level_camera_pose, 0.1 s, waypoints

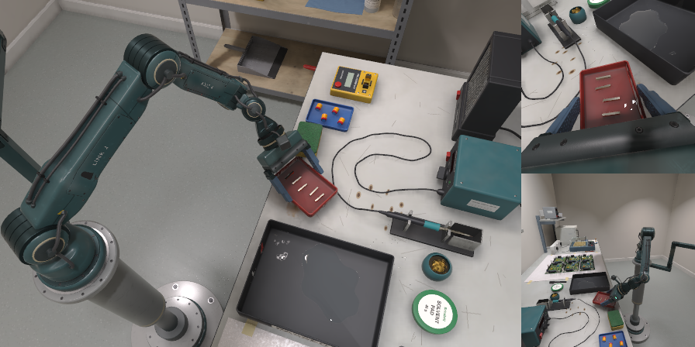R 47 851 468, 51 67 -54, -73 0 -69, 99. Camera 892, -6 86 50, 100 7 0
R512713367551567446427500431099

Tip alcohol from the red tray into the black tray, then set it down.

R512716368550567446427499431096
